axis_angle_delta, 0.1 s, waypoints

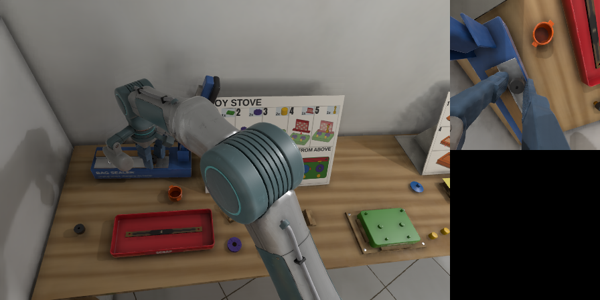R 686 -10 82, 0 1 -100, -26 97 1, 31. Base. Camera 219 172 752, 43 -46 -78, -65 -76 9

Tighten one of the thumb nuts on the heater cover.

position: -0.8 -0.6 0.0; rotation: -0.01 0.00 1.00 41.2; gripper: 3.2
base: 0.0 0.1 0.0
